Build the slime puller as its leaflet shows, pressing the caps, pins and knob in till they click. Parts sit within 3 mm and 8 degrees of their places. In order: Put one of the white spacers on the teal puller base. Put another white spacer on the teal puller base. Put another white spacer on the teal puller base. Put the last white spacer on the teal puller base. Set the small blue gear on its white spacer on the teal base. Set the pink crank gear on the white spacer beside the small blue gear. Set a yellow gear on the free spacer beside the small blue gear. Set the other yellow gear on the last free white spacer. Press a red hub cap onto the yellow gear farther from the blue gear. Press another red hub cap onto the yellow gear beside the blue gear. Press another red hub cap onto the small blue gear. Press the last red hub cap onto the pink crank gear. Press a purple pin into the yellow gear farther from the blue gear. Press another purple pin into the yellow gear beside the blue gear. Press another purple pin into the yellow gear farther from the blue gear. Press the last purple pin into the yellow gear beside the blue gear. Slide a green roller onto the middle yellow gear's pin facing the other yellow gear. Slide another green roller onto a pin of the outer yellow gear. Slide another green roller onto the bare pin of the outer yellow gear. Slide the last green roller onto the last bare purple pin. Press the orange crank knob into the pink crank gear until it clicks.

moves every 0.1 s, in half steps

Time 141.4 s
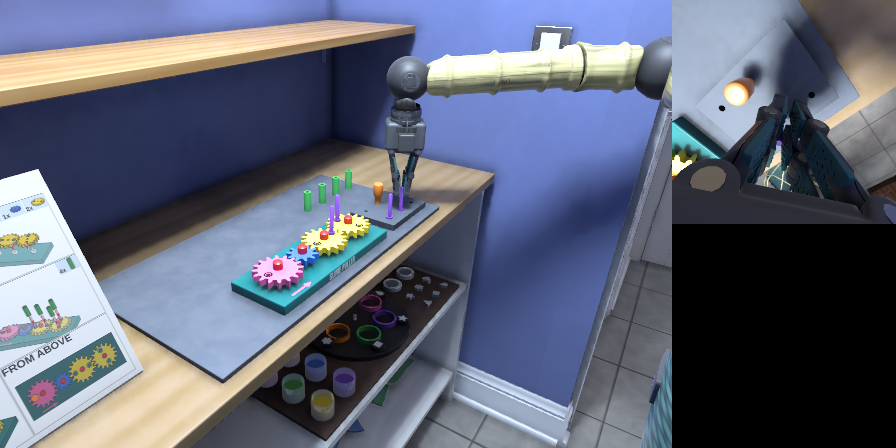C527 R537607504501600500600499498006e655540491

R501496498
R501478498
R498458499
R494440491502500501500
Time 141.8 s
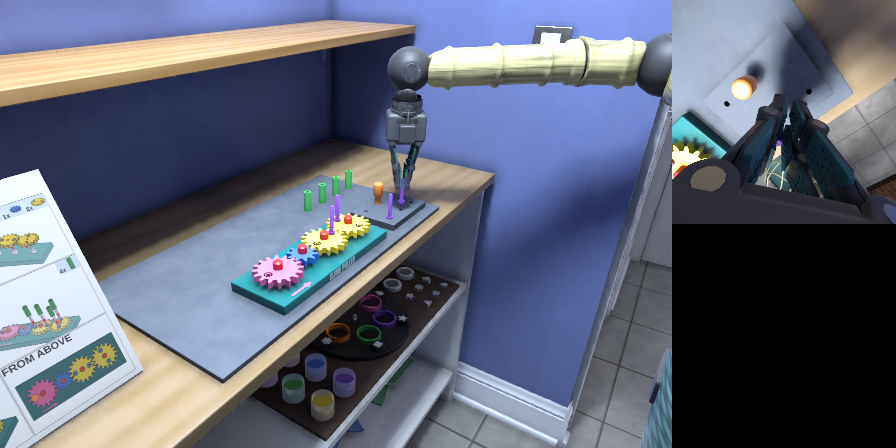C527 R537603504501600500600499498006e656538491

R488434482
R476438464502500501500
R461448447501500503500
R450466434e458484501
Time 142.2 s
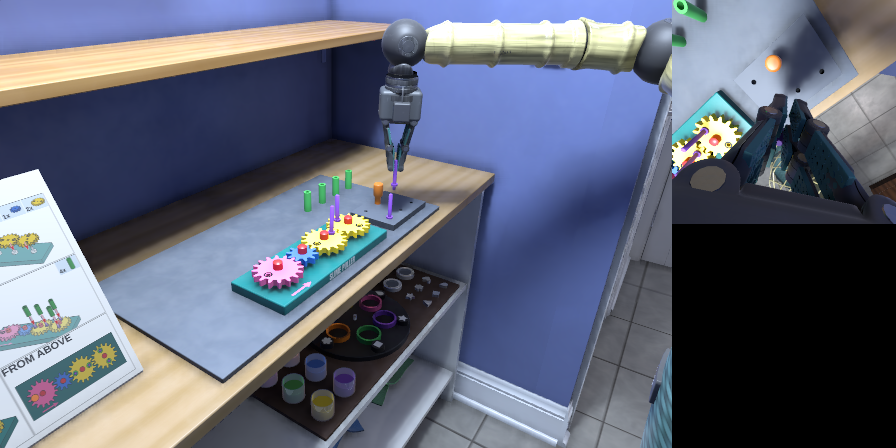C527 R531589495499600502600501497006e652533490

R448484428501500503500
R446494427
R448500428501500503500
R452512433502500504500
